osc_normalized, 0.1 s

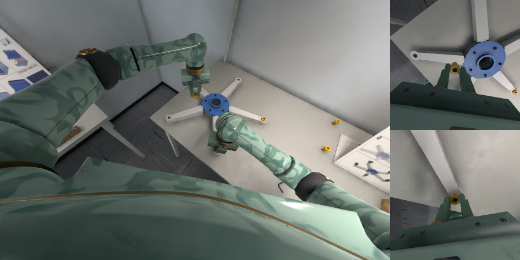R 325 -56 59, 0 1 -100, -2 -100 -1, 23. L 546 94 150, 0 -1 -100, 33 -94 1, 23. Base. Camera 115 12 616, 45 9 -89, 19 -98 0

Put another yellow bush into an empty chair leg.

[0.000, 0.000, -0.008, 0.000, 0.000, 0.000, 1.00, 0.000, 0.000, 0.000, 0.000, 0.000, 0.000, 0.99, 0.000, 0.000, 0.000]
